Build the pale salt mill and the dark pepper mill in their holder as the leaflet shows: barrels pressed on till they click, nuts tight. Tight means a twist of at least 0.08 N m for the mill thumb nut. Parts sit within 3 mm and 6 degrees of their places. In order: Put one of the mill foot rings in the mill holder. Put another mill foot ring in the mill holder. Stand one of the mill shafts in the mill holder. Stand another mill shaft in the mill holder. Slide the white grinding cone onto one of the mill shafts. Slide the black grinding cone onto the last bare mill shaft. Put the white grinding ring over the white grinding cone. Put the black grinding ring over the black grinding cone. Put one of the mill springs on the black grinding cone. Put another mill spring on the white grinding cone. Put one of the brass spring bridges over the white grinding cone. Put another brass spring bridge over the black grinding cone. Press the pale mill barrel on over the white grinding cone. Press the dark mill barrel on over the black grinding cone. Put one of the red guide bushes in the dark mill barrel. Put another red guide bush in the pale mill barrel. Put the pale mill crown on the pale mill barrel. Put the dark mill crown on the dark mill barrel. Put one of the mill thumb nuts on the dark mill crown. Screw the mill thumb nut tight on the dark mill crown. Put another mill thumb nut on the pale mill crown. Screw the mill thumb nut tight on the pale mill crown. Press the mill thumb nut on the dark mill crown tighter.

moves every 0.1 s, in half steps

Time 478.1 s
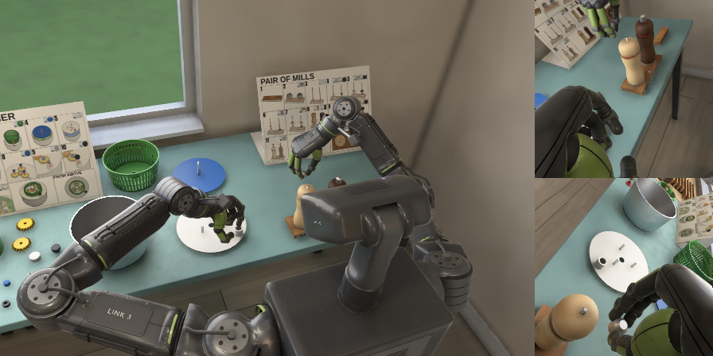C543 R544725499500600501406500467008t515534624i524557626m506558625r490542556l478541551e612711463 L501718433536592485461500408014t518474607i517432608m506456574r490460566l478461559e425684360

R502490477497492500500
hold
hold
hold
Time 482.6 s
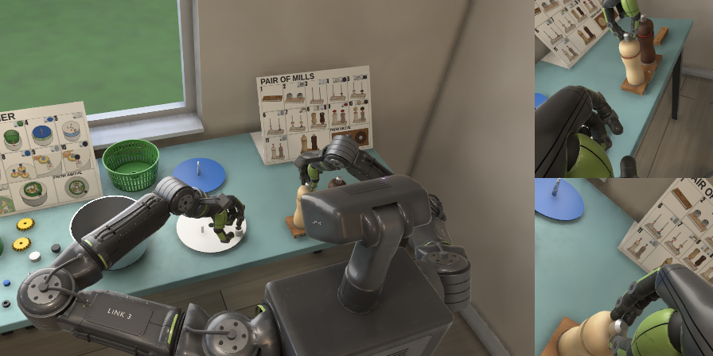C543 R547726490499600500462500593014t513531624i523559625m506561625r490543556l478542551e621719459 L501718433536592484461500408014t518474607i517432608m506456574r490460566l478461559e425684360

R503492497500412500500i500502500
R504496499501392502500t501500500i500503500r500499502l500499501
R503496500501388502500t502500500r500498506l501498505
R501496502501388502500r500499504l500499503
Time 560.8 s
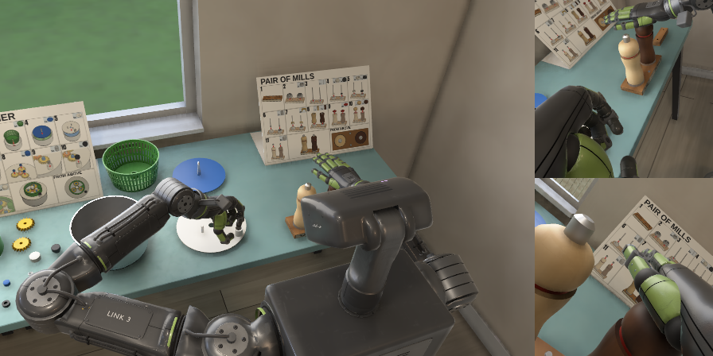C543 R565746506477588542458452577030t555604574i527643597m505653602r482645597l461621588e634755423 L501717432536592485461500408014t518474607i517432608m506456574r490460566l478461559e425684360

R503552507498522504500
R503552507500526503500
R503552507500528503500
R503552507500528503500
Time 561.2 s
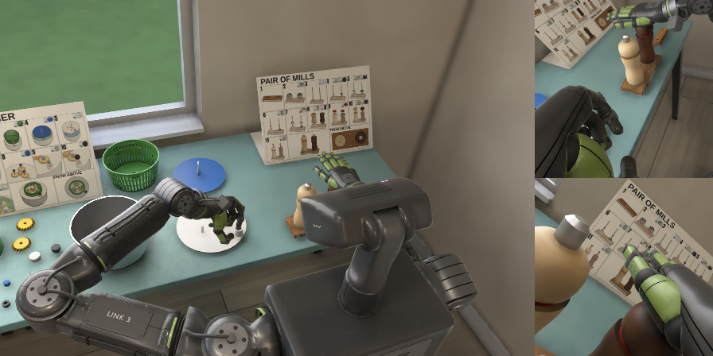C543 R566746507485588545472453584030t555604574i527643597m505653602r482645597l461621588e626759422 L501717432536592485461500408014t518474607i517432608m506456574r490460566l478461559e425684360

R503552507500526503500
R503552507500526503500
R505552506500528503500
R505552506500528500500
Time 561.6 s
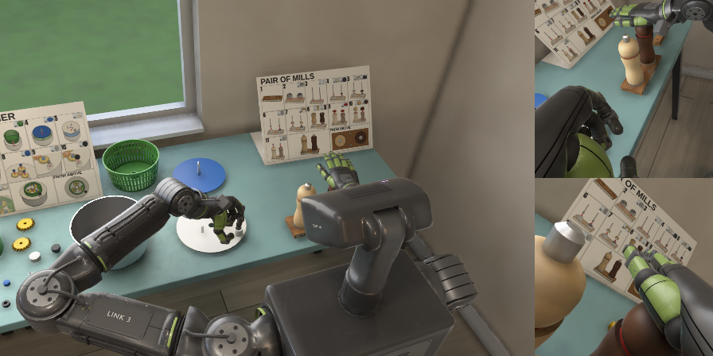C543 R568746507493588546489453588030t555604574i527643597m505653602r482645597l461621588e616762421 L501717432536592485461500408014t518474607i517432608m506456574r490460566l478461559e425684360

R505552506500526500500
R504550505501518502500
hold
hold
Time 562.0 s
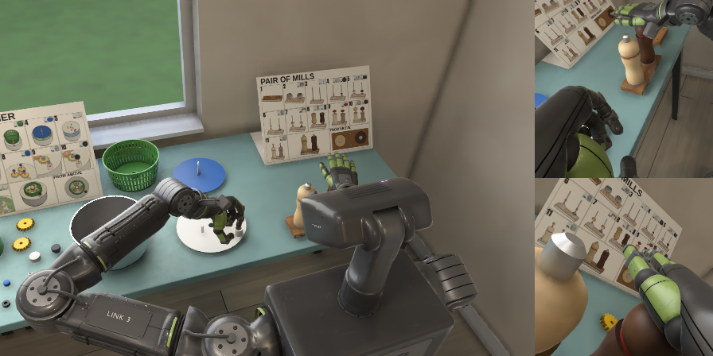C543 R568746507498589546499454589030t555604574i527643597m505653602r482645597l461621588e610763420 L501717432536592485461500408014t518474607i517432608m506456574r490460566l478461559e425684360

R501544504
R501534504l500499501
R501522504l499502497
R501508504
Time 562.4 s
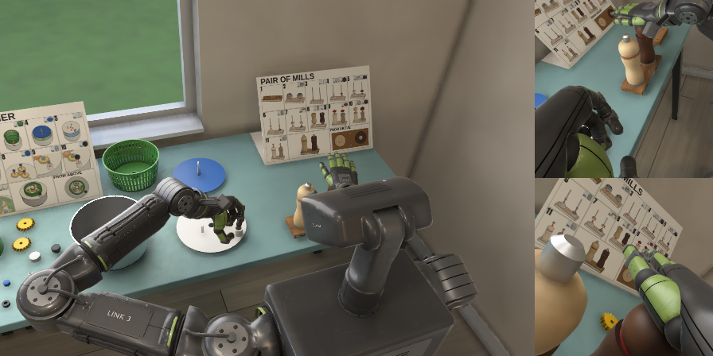C543 R568746507499589546499454589030t555604574i527643597m505653602r482645597l461620589e610763421 L501718433536592485461500408014t518474607i517432608m506456574r490460566l478461559e425684360

R500490503
R500470500
R502450499
R503444497e494482533
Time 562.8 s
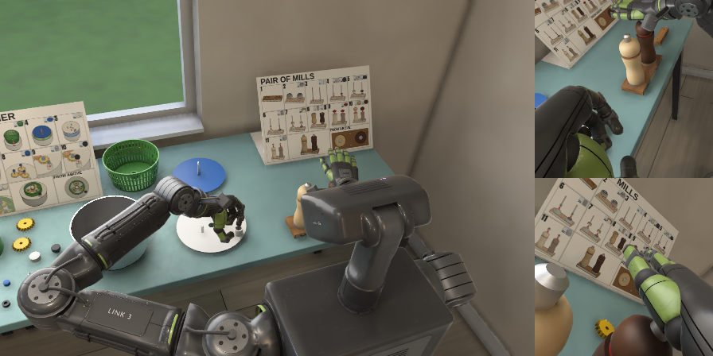C543 R568740508499589546500454589030t555604574i527643597m505653602r482645597l460621588e608761424 L500718433536592485461500408014t518474607i517432608m506456574r490460566l478461559e425684360

R502462496
hold
hold
hold
hold
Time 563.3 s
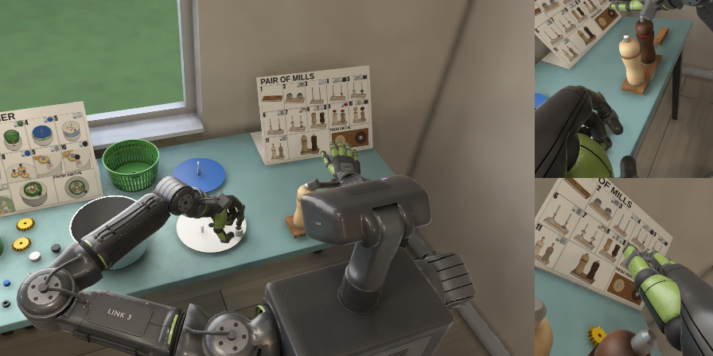C543 R568736508499588547500453588030t555604574i527643597m505653602r482645597l460621588e607759427 L501718433536592485461500408014t518474607i517432608m506456574r490460566l478461559e425684360

hold
R503498500
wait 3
R503494497500496500500l500499501
R504488499497492500500l500502497
R506480501497482500500
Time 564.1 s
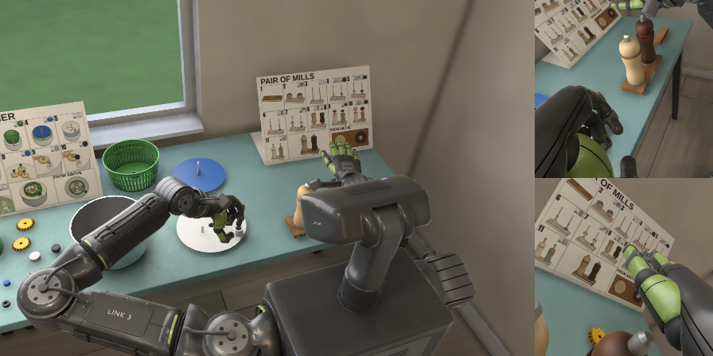C543 R568735508498589546497454589030t555604574i527643597m505653602r482645597l461619590e608759428 L500718433536592485461500408014t518474607i517432608m506456574r490460566l478461559e425684360

R504474502494474499500
R504466502493462501500
R506462501492454499500
R506460501490450498500
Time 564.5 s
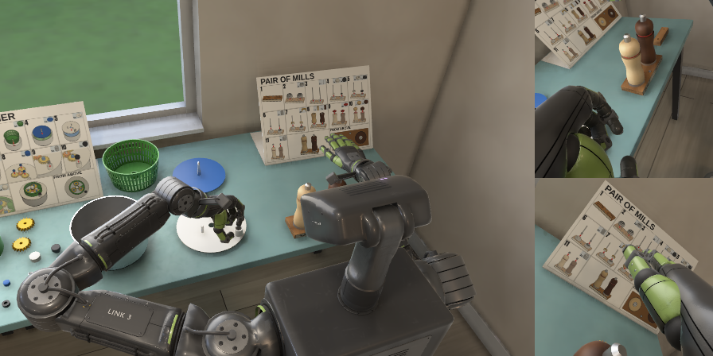C543 R569728508487591540473458587030t555604574i527643597m505653602r482645597l461621588e614754434 L501718433536592485461500408014t518474607i517432608m506456574r490460566l478461559e425684360

R507458502490448498500
R505458503492448496500
R504458502492448496500
R504458502493448495500
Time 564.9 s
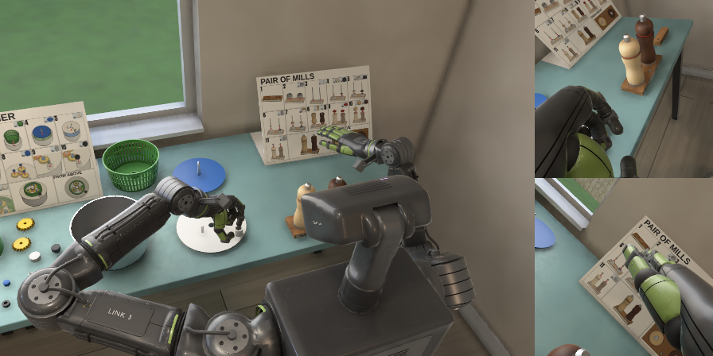C543 R569720509477594526440465572030t555604574i527643597m505653602r482645597l461621588e620744444 L501718433536592485461500408014t518474607i517432608m506456574r490460566l478461559e425684360

R504460502493448495500
R501460502492448493500
R501460502494450492500
R501464502497456493500
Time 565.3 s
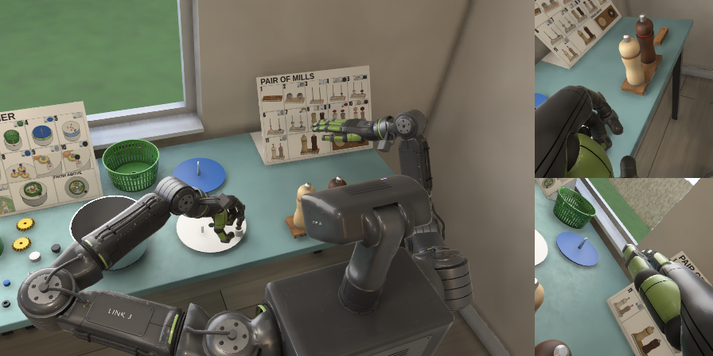C543 R569711509475596512415472544030t555604574i527643597m505653602r482645597l461621588e621731453 L501718433536592485461500408014t518474607i517432608m506456574r490460566l478461559e425684360

R500470500498464494500e509446527
R502478499497474497500e515458516
R503486497499484498500e512472508
R502492499
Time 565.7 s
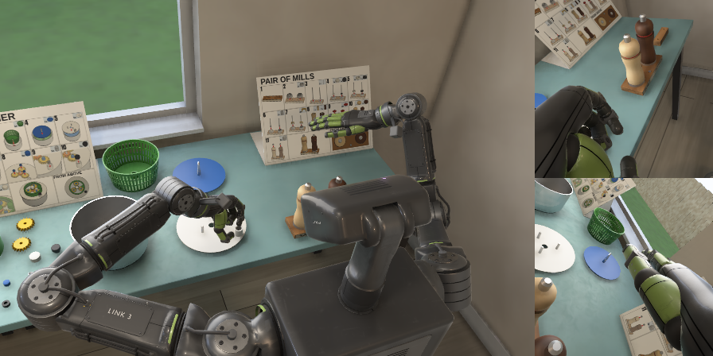C543 R570707509476597506406475525030t555604574i527643597m505653602r482645597l461621588e623721457 L501718433536592485461500408014t518474607i517432608m506456574r490460566l478461559e425684360

hold
R499498498500500500500
Rl500499501
Rl499502497
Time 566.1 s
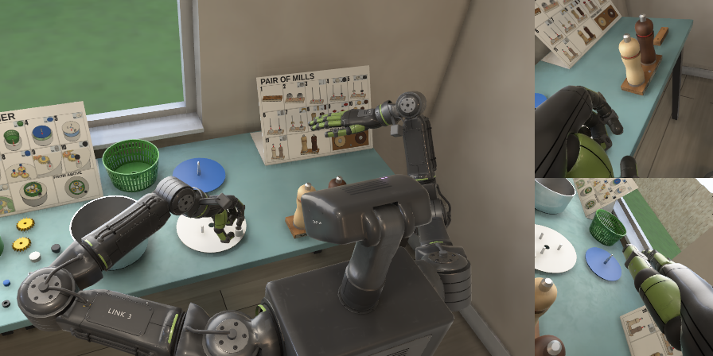C543 R569706509476597506406475524030t555604574i527643597m505653602r482645597l461621588e623721458 L501718433536592485461500408014t518474607i517432608m506456574r490460566l478461559e425684360

hold
hold
hold
hold
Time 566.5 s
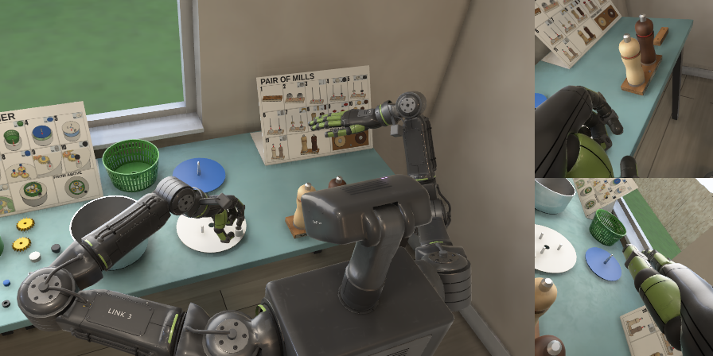C543 R569706509476597506406475524030t555604574i527643597m505653602r482645597l460621588e623721458 L501718433536592485461500408014t518474607i517432608m506456574r490460566l478461559e425684360

hold
hold
hold
hold
hold
hold
hold
hold
hold
hold
hold
Rl500499501
Rl500502497
done
